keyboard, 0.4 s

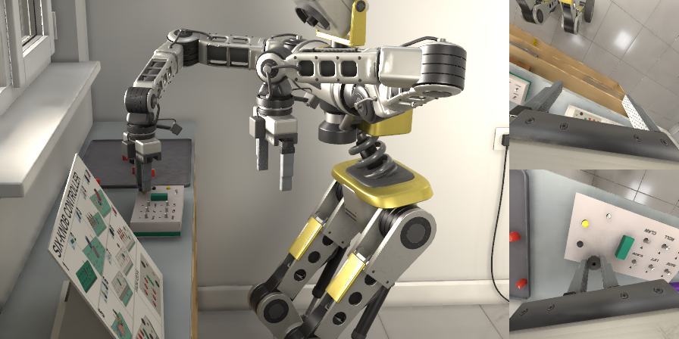R -262 645 1734, 0 100 0, 55 0 -84, 23. L 41 487 1374, 0 100 0, 34 0 -94, 110. Base. Camera 710, 0 33 94, 100 -1 0

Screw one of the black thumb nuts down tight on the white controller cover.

R> e16 x22
